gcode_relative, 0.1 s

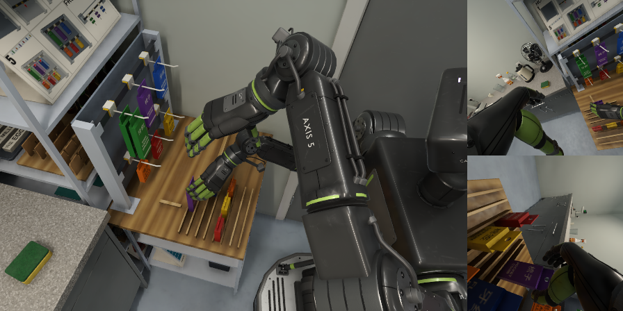R 503 -227 150, 69 -17 -71, 23 97 0, 62, tips 15 9 125, 21 85 126, 4 85 126, -12 85 122, -27 87 109. L 421 -67 583, 0 0 -100, -100 0 0, 96, tips 15 12 123, 21 -106 124, 4 -106 125, -13 -107 122, -28 -104 102. Base. Camera 418 304 1044, -2 -59 -80, -100 -2 4

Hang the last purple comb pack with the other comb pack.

T1 G91 G1 X5.2 Y-1.8 Z-5.2
